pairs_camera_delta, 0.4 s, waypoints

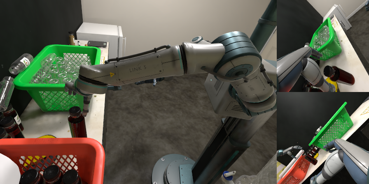R 42 -61 922, -33 53 -78, -94 -28 21, 93, tips 15 -10 122, 21 103 119, 4 105 123, -12 106 119, -28 101 99. L -220 39 572, -34 75 57, 48 66 -58, 93, tips 15 9 122, 21 -103 119, 4 -105 123, -13 -104 120, -28 -101 99. Camera 635, 12 -80 -58

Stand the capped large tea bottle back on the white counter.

R: position x=+0 y=+0 z=+0 rotation rx=+0.0 ry=+0.0 rz=+0.0 thumb thumb_x=+0 thumb_y=+0 thumb_z=+0 index index_x=+0 index_y=+0 index_z=+0 middle middle_x=+0 middle_y=+0 middle_z=+0 ring ring_x=+0 ring_y=+0 ring_z=+0 little little_x=+0 little_y=+0 little_z=-1 | L: position x=+36 y=-3 z=-4 rotation rx=+0.6 ry=-6.3 rz=+9.3 thumb thumb_x=+0 thumb_y=+0 thumb_z=+0 index index_x=+0 index_y=+0 index_z=+0 middle middle_x=+0 middle_y=+0 middle_z=+0 ring ring_x=+0 ring_y=-1 ring_z=+0 little little_x=+0 little_y=+1 little_z=+0
